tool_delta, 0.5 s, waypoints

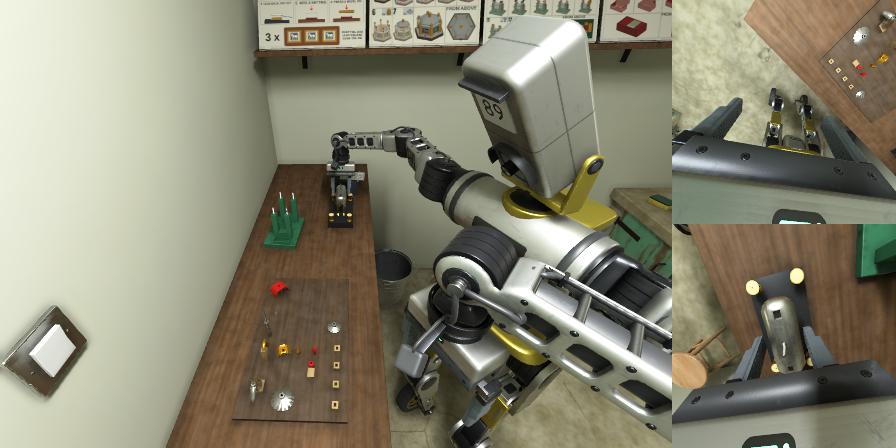R 3 690 1129, -1 98 -17, -100 0 6, 53. L 129 430 221, 0 100 0, -47 0 88, 110. Base. Camera 809, -2 61 80, 100 3 0

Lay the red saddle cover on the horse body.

R527507439500499501513 L500500500 B500500500
